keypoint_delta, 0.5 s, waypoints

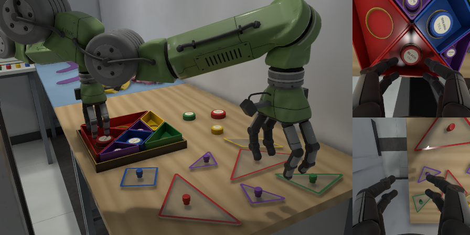R 183 308 541, 0 100 0, -46 0 89, 64, tips 18 -40 147, 18 40 147, -18 40 147, -18 -40 147. L -260 374 894, 0 100 0, 44 0 -90, 55, tips 18 35 147, 18 -35 147, -18 -35 146, -18 35 146. Base. Camera 444, -2 36 93, 100 5 0

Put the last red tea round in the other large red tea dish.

R500501505502499497498499505t500500500i500500500m500500500r500500500 L506489499496501504500500496t500497500i500503500m500502500r500498500 B500500500
